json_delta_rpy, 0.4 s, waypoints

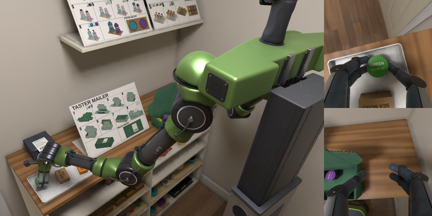R 692 -380 1013, 57 10 -82, 18 -98 0, 49, tips 0 -34 146, 12 33 147, -12 33 146. L 568 637 890, 5 33 -94, 99 -16 0, 36, tips 0 27 145, 12 -27 146, -12 -26 146. Base. Camera -342 670 1845, 65 -51 -56, -58 -81 6

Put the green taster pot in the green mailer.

{"right": {"position": {"x": -0.1, "y": -0.7, "z": -0.5}, "rotation": {"roll": -0.1, "pitch": 0.0, "yaw": 0.4}, "index": {"index_x": 0.0, "index_y": 0.3, "index_z": 0.0}, "middle": {"middle_x": 0.0, "middle_y": -0.3, "middle_z": 0.0}}, "left": {"position": {"x": -0.5, "y": -0.4, "z": 48.4}, "rotation": {"roll": 0.1, "pitch": -0.1, "yaw": -0.1}, "grip": 0.15, "thumb": {"thumb_x": 0.0, "thumb_y": -13.9, "thumb_z": -4.4}, "index": {"index_x": 0.0, "index_y": 12.4, "index_z": -3.2}, "middle": {"middle_x": 0.0, "middle_y": 12.3, "middle_z": -3.0}}, "base": {"forward": 0.1, "left": -0.3, "turn_left": 0.0}}
